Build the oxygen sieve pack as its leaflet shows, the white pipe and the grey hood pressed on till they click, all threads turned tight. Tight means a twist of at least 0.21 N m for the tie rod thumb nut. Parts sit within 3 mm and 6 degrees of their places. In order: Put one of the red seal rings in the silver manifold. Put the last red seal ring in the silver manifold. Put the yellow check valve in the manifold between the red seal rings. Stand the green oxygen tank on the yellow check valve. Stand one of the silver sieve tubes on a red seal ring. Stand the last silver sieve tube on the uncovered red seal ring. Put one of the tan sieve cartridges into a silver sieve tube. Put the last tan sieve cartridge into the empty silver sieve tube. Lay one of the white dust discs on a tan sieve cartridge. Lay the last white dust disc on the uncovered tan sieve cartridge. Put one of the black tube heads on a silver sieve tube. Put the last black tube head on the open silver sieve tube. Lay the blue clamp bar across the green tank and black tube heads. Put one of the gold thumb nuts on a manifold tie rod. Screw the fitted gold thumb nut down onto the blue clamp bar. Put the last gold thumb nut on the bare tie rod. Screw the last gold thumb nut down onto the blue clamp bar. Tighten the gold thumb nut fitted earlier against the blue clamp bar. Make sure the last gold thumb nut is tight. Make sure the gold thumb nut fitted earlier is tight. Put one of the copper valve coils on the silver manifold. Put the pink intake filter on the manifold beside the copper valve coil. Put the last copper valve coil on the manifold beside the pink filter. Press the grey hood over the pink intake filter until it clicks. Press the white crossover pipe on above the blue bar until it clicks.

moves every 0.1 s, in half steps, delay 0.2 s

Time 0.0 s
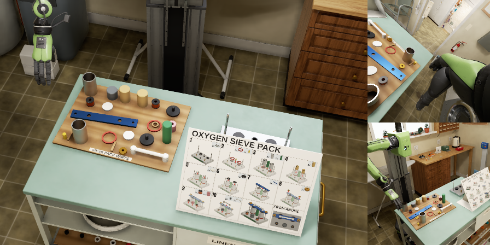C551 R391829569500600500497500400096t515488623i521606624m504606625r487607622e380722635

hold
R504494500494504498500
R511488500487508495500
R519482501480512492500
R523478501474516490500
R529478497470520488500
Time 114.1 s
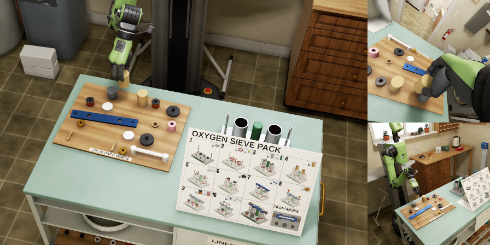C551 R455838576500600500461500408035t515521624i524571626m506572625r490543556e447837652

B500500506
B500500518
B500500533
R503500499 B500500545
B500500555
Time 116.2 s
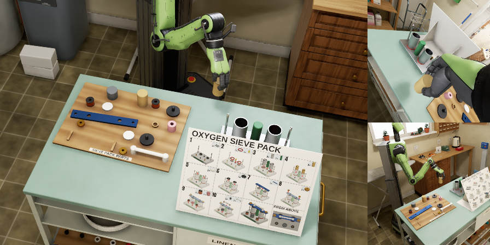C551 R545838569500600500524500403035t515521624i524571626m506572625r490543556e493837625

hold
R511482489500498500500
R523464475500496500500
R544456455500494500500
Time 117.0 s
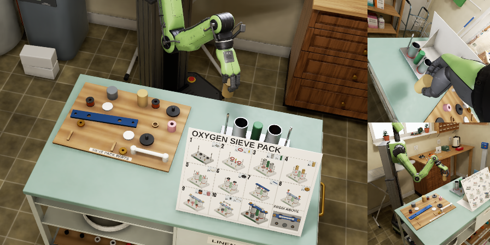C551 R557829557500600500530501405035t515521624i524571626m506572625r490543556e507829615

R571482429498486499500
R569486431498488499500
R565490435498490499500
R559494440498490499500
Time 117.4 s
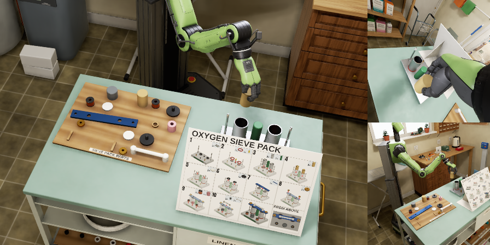C551 R572825542499600501540501408035t515521624i524571626m506572625r490543556e520818608

R555496444498490499500
R551500447498492499500
R547504452498492499500
R543508457498494499500
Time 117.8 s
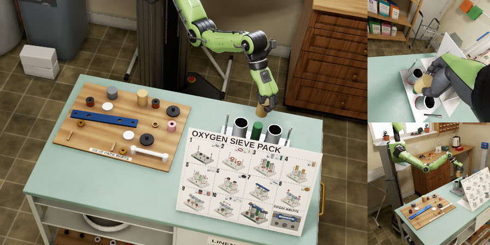C551 R584824530499600501546501411035t515521624i524571626m506572625r490543556e529806602

R536512463497494497500
R526518472
R516522481498498499500
R508514490
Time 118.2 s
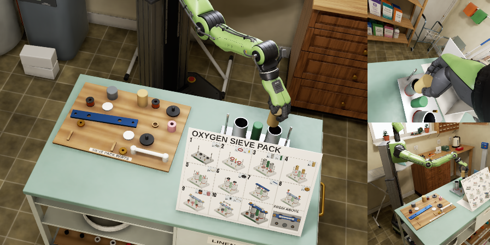C551 R591827523500600500550500413035t515521624i524571626m506572625r490543556e534795599

hold
hold
hold
R500504500501502498500
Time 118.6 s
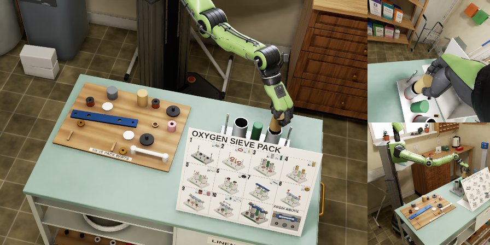C551 R592829521500600500550500414035t515521624i524571626m506572625r490543556e535793599

R500510500500504496500
R500518500500504496500
R500520500501504498500
R500524500501502498500
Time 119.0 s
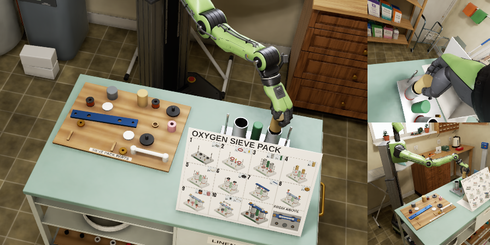C551 R593831521502600500548499412035t515521624i524571626m506572625r490543556e534795599

R502526501
R501528503
R500526500
R500526500
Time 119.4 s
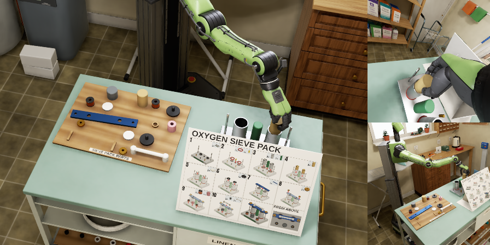C551 R593836521503600500548499412035t515521624i524571626m506572625r490543556e534797600

R500524500
R499524502
R500520500
R500512500
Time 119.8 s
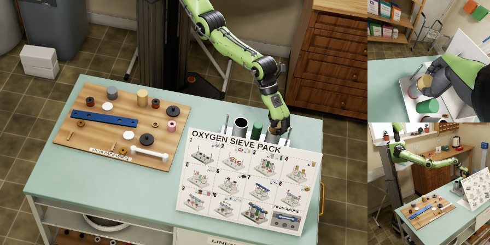C551 R593842521503600500548499412035t515521624i524571626m506572625r490543556e534798600

hold
hold
Rt502510498i499494498m500495499
Rt501504500i500498500m500498500
R500500500t500499500i500501500m500501500
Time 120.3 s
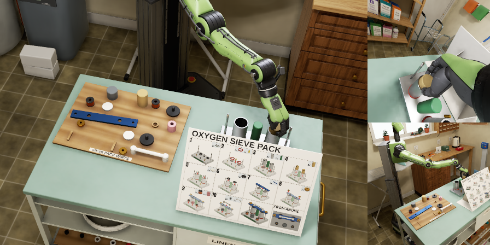C551 R593843521503600500548499412035t515521624i524571626m506572625r490543556e534798600

Rt499498500i500502500m500502500
Rt500497500i500503500m500504500
Rt500497500i500504500m500504500
Ri500504500r500499503
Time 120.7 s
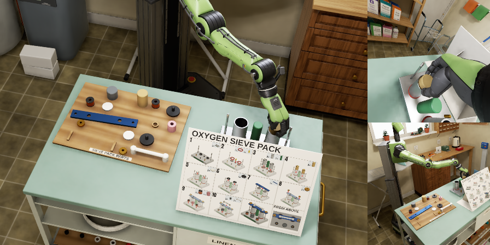C551 R593843521503600500548499412040t515519624i524573625m506573625r490543556e534798600

Rm500502500r500499505
Rr500499505
Rr500499506
R500496500r500499505
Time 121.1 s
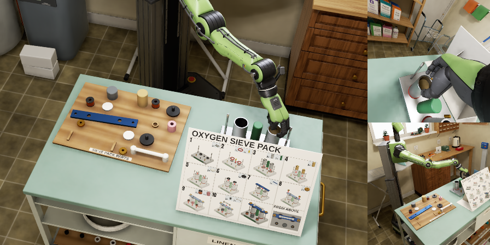C551 R593843521503600500548499412046t515516624i524577625m506577625r490541560e534798600

R500476500
R500452500r500500502
R500428500
R499412502
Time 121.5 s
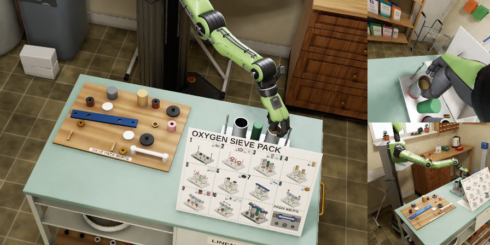C551 R593840521503600500548499412047t515516624i524578625m506578625r490540565e534797600

R500404500
R500404500
R502402501
R500404500500498500500
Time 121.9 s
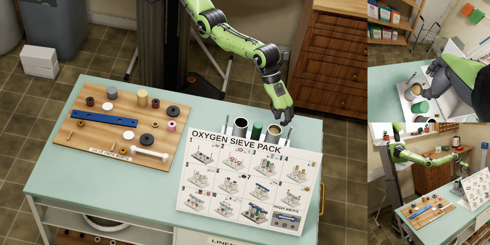C551 R593822521503600500547499412047t515516624i524578625m506578625r490541566e535791598

R500418500
R499438502
R500466500
R500488500
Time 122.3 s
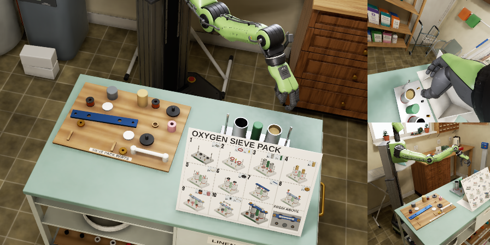C551 R593803521503600500548498412047t515516624i524578625m506578625r490541566e537782596

hold
R502500501
hold
R500500500
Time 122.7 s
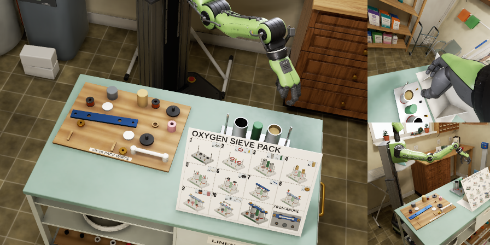C551 R592800521503600500548499412047t515516624i524578625m506578625r490541566e537781595

B500500492
B500500477
R496500499 B500500458
B500500444
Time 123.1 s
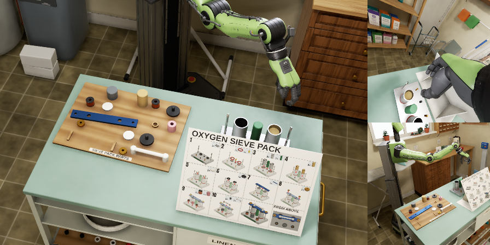C551 R590801520503600500547499412047t515516624i524578625m506578625r490541566e534781595

B500500435
R497498501 B500500431
B500500431
B500500436
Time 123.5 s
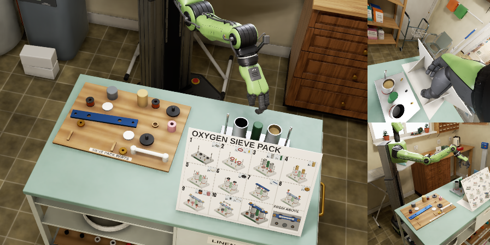C551 R557801509503600500532499405047t515516624i524578625m506578625r490541566e514781592

R502500501 B500500446
B500500459
R504500500 B500500475
hold
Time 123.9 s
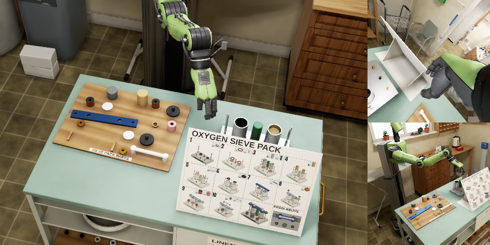C551 R522800504503600499514499401047t515516624i524578625m506578625r490541566e495781593

R506500500
hold
hold
hold
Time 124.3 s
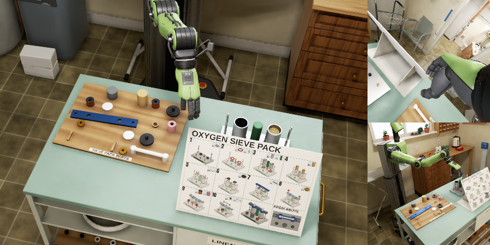C551 R517800504503600499512499401047t515516624i524578625m506578625r490541566e494781593

R493502512500502500500t500498500i500502500m500502500
R485506526500504500500
R475516540500508500500
R467524549500510500500
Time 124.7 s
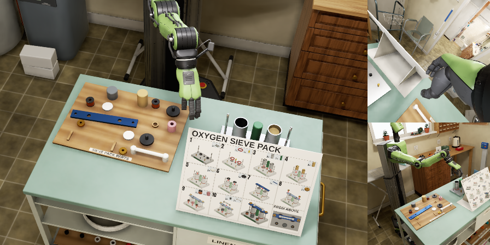C551 R516801506503600499511499401049t515515624i524579625m506579625r490541566e493785594

R462538558500512500500
R457546565502514501500
R455556570502514501500
R454562572502516501500
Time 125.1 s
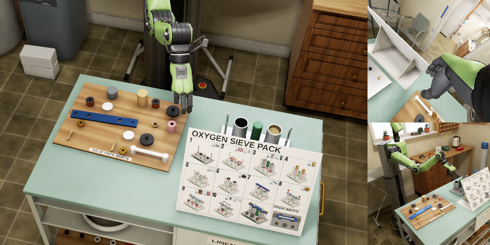C551 R509807516503600498503498400050t515514624i524579625m506579625r490541566e487802600

R453566574504516501500
R454566572504516501500
R452568571502516501500
R452570571502518501500
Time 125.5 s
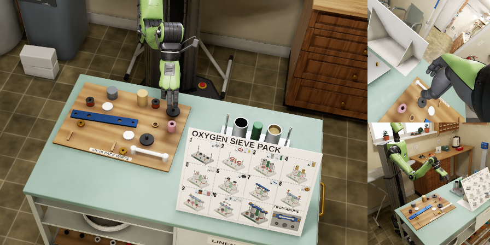C551 R499820531502600498492499400050t515514624i524579625m506579625r490541566e477819612

R452568571502518501500
R454566572504516501500
R453564574504516501500
R452564576502518501500
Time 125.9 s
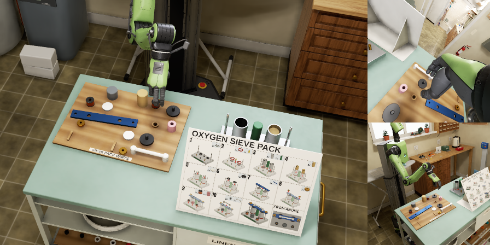C551 R489834546501600499479499402050t515514624i524579625m506579625r490541566e465831626

R452558576502520501500
R451552575502520501500
R457538565502518501500
R467524551502514501500
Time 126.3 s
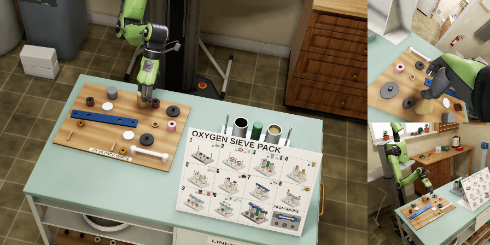C551 R479847562500600500466500406050t515514624i524579625m506579625r490541566e451836642

R482510529500508500500
R494502510500504500500
hold
hold
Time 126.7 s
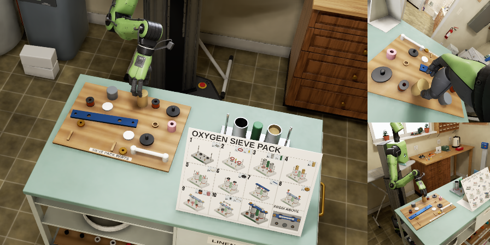C551 R473851571500600499458499409050t515514624i524579625m506579625r490541566e445836649

R502516501502496501500
R500530500500494500500
R500538500500492500500
R500534500500494500500
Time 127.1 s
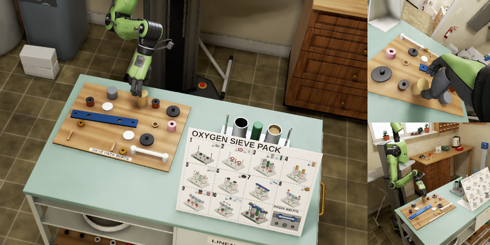C551 R473853571500600500459500409050t515514624i524579625m506579625r490541566e445837650

R502522501500496500500
hold
hold
hold
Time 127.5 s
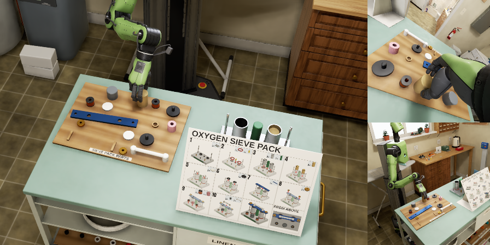C551 R473859571500600500463500407050t515514624i524579625m506579625r490541566e444838653

Rt500506500i500495500m500495500
hold
Ri500495500m500495500
Rt500504500i500495500m500495500
Rt500504500i500495500m500495500
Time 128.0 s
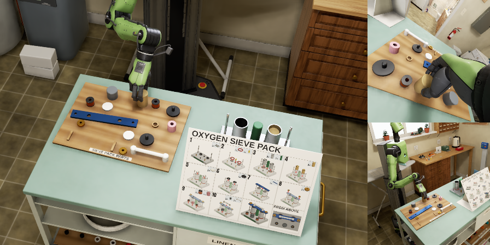C551 R473859571500600500463500407040t515519624i524575625m506575625r490541566e444838653

Rt500499500i500494500m500499500
Rt500505499i499498499m500498499
Rt501511498i499497499m500496498r500500497
Rt501514497i499496499m500495498
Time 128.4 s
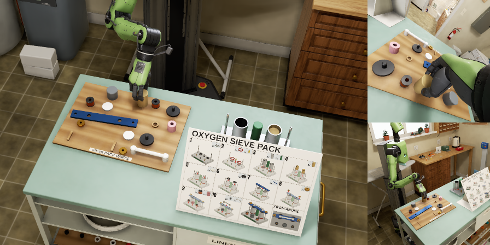C551 R473859571500600500463500407038t515519625i524571626m506572625r490541566e444838653

Rr500500497
Rt501513498i499493499m500493499r500500497
hold
Rm500493498r500500497
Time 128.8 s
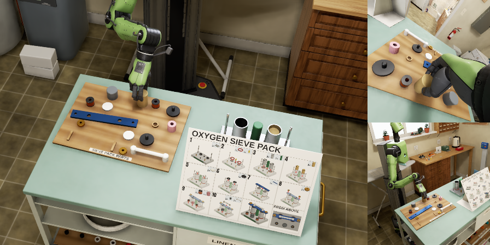C551 R473859571500600500463500407036t515522624i524572626m506572625r490541562e444838653

Rr500501497
Rt501514497m500493498
R500486500500502500500t501515497r500501497
R501460498500508500500
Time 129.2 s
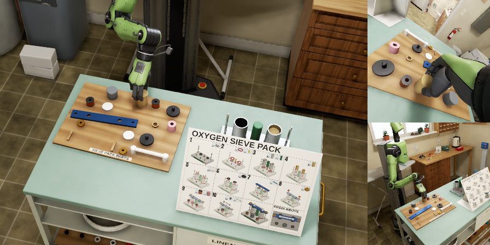C551 R473859571500600500463500407035t515521624i524571626m506571625r490541558e444838653

R516438491500502500500
R542428480500488500500i499493498r500501499
R564430470500474500500
R577434464500466500500
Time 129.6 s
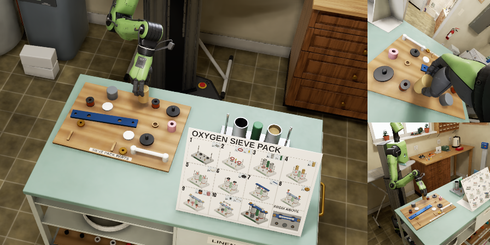C551 R477848570500600500464500407035t515521624i524571625m506571625r490542556e449837646

R580444461500464500500
R583448460500462500500
R585452461500462500500
R587452460500464500500
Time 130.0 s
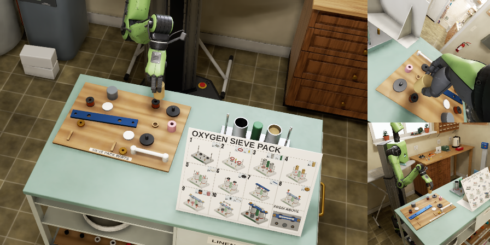C551 R493836562500600500488500401035t515521624i523571625m506571625r490543556e467836633

R590454458500466500500
R591458457498466499500
R591460457498466499500
R593462457500468500500
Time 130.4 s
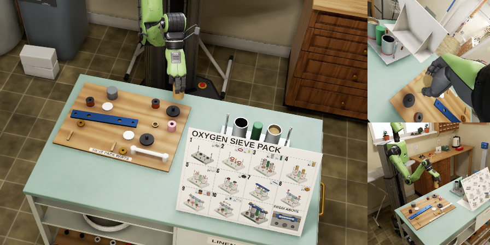C551 R511826553500600500515500401035t515521624i523571625m506571625r490543556e485829623

R594466458501470498500
R595470456499472497500
R595474456498474499500
R596480454498476499500
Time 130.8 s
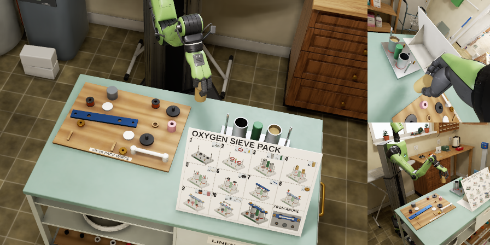C551 R531819544500600501536501407035t515521624i523571625m506571625r490543556e500818615

R593488456499480497500
R590498458499484497500
R582516462498486499500
R574536465498490499500
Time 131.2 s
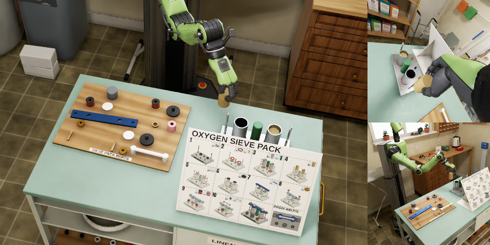C551 R551816534500600501551501414035t515521624i523571625m506571625r490543556e511806610

R555550475498494499500
R532558485498496499500
R512548492
R503524499
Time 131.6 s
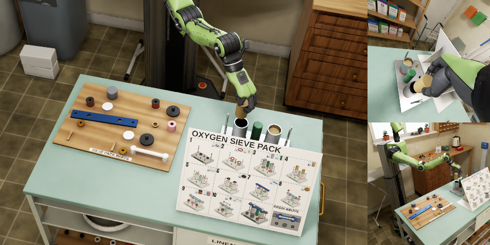C551 R563825529499600500556501417035t515521624i523571625m506571625r490543556e515799609

R500506500
hold
hold
R500504500500498500500
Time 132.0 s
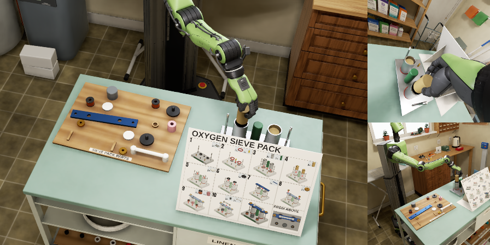C551 R563829528500600500556500417035t515521624i523571625m506571625r490543556e515800609

R500510500499496502500
R499516502499496502500
R501520503497496501500
R502524501
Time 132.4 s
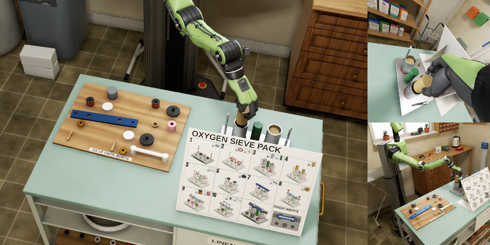C551 R563830528499600499558500418035t515521624i523571625m506571625r490543556e515801609

R500526500
R500528500
R500528500
R500526500
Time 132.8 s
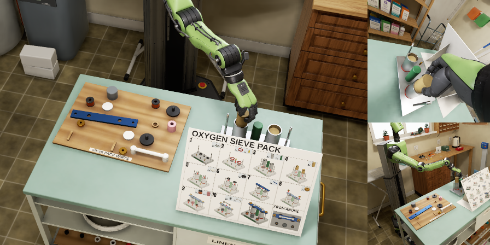C551 R563836529499600498559500419035t515521624i523571625m506571625r490543556e515803610

R500526500
R500524500
R500518500
R500510500
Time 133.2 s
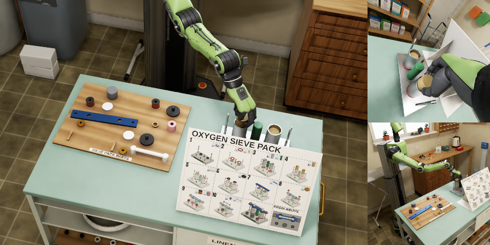C551 R564842528499600498559500419035t515521624i523571625m506571625r490543556e514804611

R500504500
hold
hold
Rt500511498i500495499m500494498
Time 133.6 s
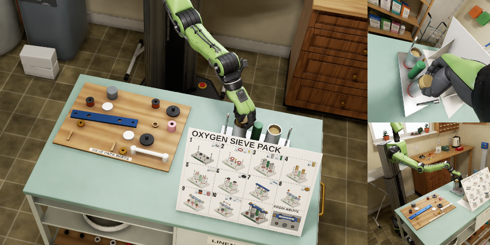C551 R564843528498600498558500419035t515521624i523571625m506571625r490543556e514804611

Rt500504500i500498500m500498500
Rt500499500i500501500m500501500
Rt500498500i500502500m500502500
Rt500497500i500504500m500503500
R499500502t500496500i500504500m500504500
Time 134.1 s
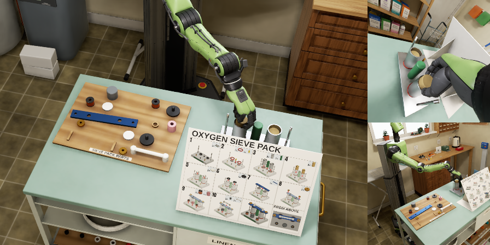C551 R564843528499600498558499419039t515519625i524573625m506573626r490543556e514804611

Rm500504500r500498504
Ri500502500r500497506
Rr500498508
hold
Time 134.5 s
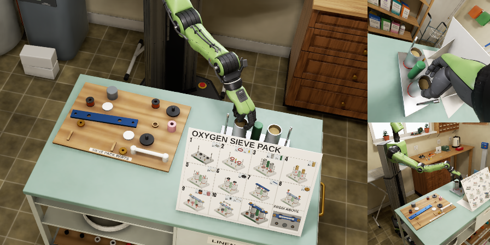C551 R563843529499600498558499419047t515515625i524577625m506577626r490541559e514805611

R500496500t500501500r500500504
R500480500
R501466498
R500472500
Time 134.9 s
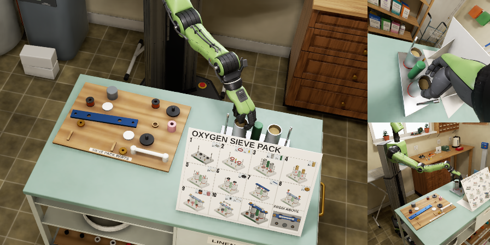C551 R563842529499600498558499419047t515516625i524577625m506578626r490540566e514804611

hold
hold
hold
Rt500499500i499502501m500499499
Rt500493501i498509502m499490495
